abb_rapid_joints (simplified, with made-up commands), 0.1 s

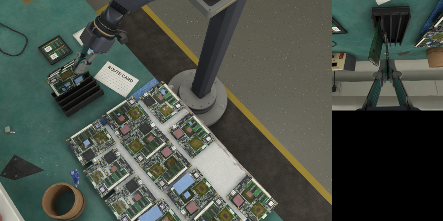R joints -29 56 -44 136 -26 -56 43, 544 -59 133, 72 -3 -69, 3 100 -1, 4. Camera 663 422 925, -27 -26 -93, -77 64 4
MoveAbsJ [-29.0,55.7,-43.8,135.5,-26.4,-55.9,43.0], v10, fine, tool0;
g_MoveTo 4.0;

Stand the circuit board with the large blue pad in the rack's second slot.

MoveAbsJ [-28.7,56.8,-43.3,135.7,-25.5,-57.4,42.3], v50, fine, tool0;
g_MoveTo 0.0;
